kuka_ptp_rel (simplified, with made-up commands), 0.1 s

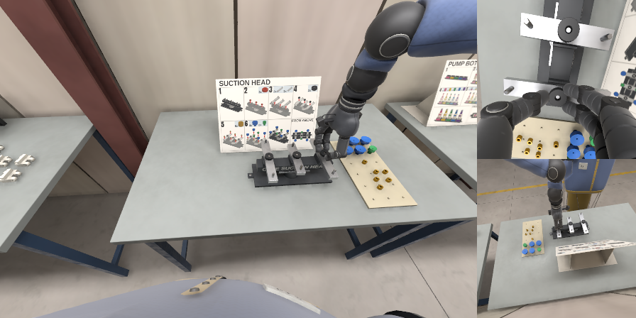R joints 124 45 -118 129 -74 16 153, 600 -230 128, 0 -1 -100, 95 30 0, 20, tips 0 -22 177, 15 20 178, -15 20 178. Torso joints 614. Base. Camera 132 6 576, 65 11 -75, 16 -99 0

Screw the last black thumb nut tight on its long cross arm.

PTP_REL {A1 -0.09, A2 0.03, A3 0.07, A4 0.00, A5 -0.05, A6 -0.09, A7 1.17}
GRIP(23.2)
SET_thumb({thumb_x 0.0, thumb_y -1.3, thumb_z -0.1})
SET_index({index_x 0.0, index_y 1.4, index_z 0.0})
SET_middle({middle_x 0.0, middle_y 1.1, middle_z 0.1})
